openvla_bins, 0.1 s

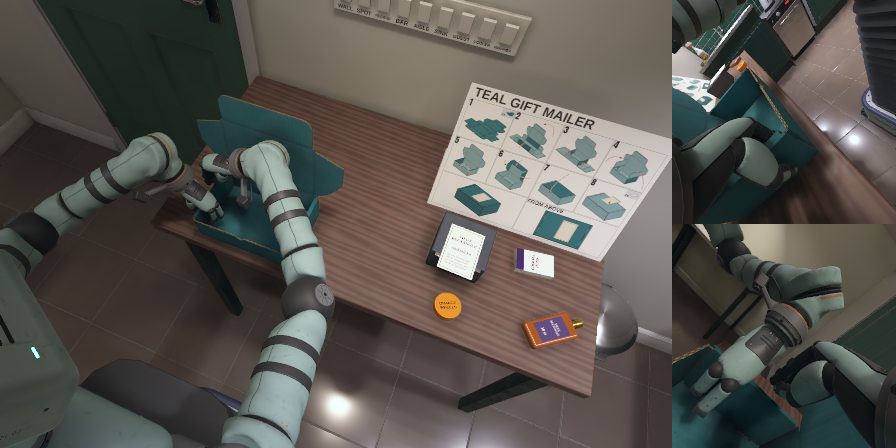R -279 -98 948, -33 34 88, -86 -50 -13, 0, tips 12 40 101, 20 44 106, 3 39 104. L -304 -16 986, -14 45 88, -93 -35 4, 4, tips 13 -31 103, 18 -47 104, 4 -48 103. Base. Camera 1686, 2 -49 -87

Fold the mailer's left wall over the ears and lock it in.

128 128 128 128 128 128 0 128 128 128 128 128 128 128 128 128 128 128 128 128 128 128 0 128 128 128 128 128 128 128 128 128 128 128 128
